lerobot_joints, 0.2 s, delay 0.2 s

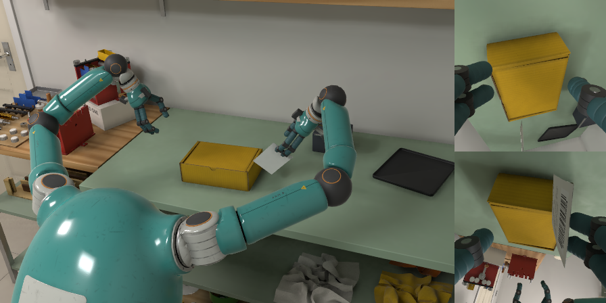R joints 116 80 -60 74 -51 86 16, 602 -237 172, 10 65 -75, -96 -12 -24, 64, tips 0 -42 146, 12 40 147, -12 39 147. L joints 115 77 -45 96 -73 93 51, 556 191 193, 25 -38 -89, 97 3 25, 66, tips 0 42 146, 12 -41 146, -12 -41 146. Torso joints 328. Base. Camera -698 -751 942, 76 42 -49, 45 -89 -7
{"right_j1.pos": 116.4, "right_j2.pos": 79.9, "right_j3.pos": -60.2, "right_j4.pos": 73.8, "right_j5.pos": -50.8, "right_j6.pos": 85.9, "right_j7.pos": 15.9, "right_grip.pos": 51, "right_thumb_x.pos": 0.0, "right_thumb_y.pos": -41.7, "right_thumb_z.pos": 145.7, "right_index_x.pos": 11.5, "right_index_y.pos": 40.4, "right_index_z.pos": 146.8, "right_middle_x.pos": -11.5, "right_middle_y.pos": 39.1, "right_middle_z.pos": 146.6, "left_j1.pos": 115.2, "left_j2.pos": 76.9, "left_j3.pos": -44.5, "left_j4.pos": 95.7, "left_j5.pos": -73.3, "left_j6.pos": 93.4, "left_j7.pos": 51.1, "left_grip.pos": 52, "left_thumb_x.pos": 0.0, "left_thumb_y.pos": 42.4, "left_thumb_z.pos": 145.7, "left_index_x.pos": 11.5, "left_index_y.pos": -40.7, "left_index_z.pos": 146.3, "left_middle_x.pos": -11.5, "left_middle_y.pos": -40.5, "left_middle_z.pos": 146.4, "t1.pos": 328.4, "forward.pos": 0.0, "left.pos": 0.0, "turn_left.pos": 0.0}

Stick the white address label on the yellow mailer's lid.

{"right_j1.pos": 116.4, "right_j2.pos": 80.1, "right_j3.pos": -60.1, "right_j4.pos": 74.2, "right_j5.pos": -50.7, "right_j6.pos": 85.8, "right_j7.pos": 16.1, "right_grip.pos": 51, "right_thumb_x.pos": 0.0, "right_thumb_y.pos": -41.8, "right_thumb_z.pos": 145.7, "right_index_x.pos": 11.5, "right_index_y.pos": 40.8, "right_index_z.pos": 146.8, "right_middle_x.pos": -11.5, "right_middle_y.pos": 39.1, "right_middle_z.pos": 146.8, "left_j1.pos": 115.3, "left_j2.pos": 76.8, "left_j3.pos": -44.6, "left_j4.pos": 95.7, "left_j5.pos": -73.3, "left_j6.pos": 93.4, "left_j7.pos": 51.2, "left_grip.pos": 53, "left_thumb_x.pos": 0.0, "left_thumb_y.pos": 42.9, "left_thumb_z.pos": 145.4, "left_index_x.pos": 11.5, "left_index_y.pos": -41.0, "left_index_z.pos": 146.3, "left_middle_x.pos": -11.5, "left_middle_y.pos": -40.9, "left_middle_z.pos": 146.4, "t1.pos": 328.4, "forward.pos": 0.0, "left.pos": -0.1, "turn_left.pos": 0.0}
